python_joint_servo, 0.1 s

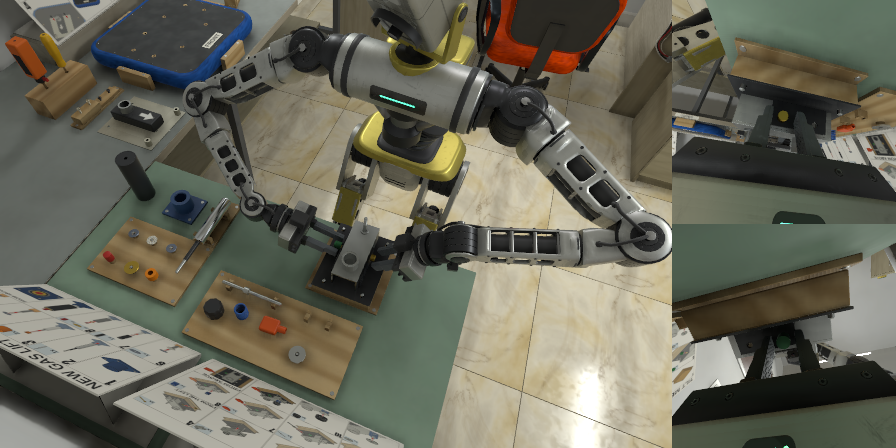R joints 40 56 -81 110 -26 36 -112, 306 -35 831, -7 98 -16, -100 -7 0, 30. L joints 69 63 -96 134 -101 38 -20, 299 75 839, 5 -68 -74, 100 8 0, 30. Torso joints 360. Base. Camera 766 188 1665, -51 -25 -83, -45 89 1
right.servo_j([0.704, 0.983, -1.415, 1.923, -0.448, 0.626, -1.953])
right.gripper.move(0.030)
left.servo_j([1.197, 1.107, -1.678, 2.334, -1.766, 0.656, -0.345])
left.gripper.move(0.030)
torso.move(0.360)
base.move(0.000, 0.000, 0.000)

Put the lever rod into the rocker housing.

right.servo_j([0.712, 1.025, -1.405, 1.926, -0.443, 0.662, -1.945])
left.servo_j([1.253, 1.234, -1.635, 2.383, -1.584, 0.707, -0.483])
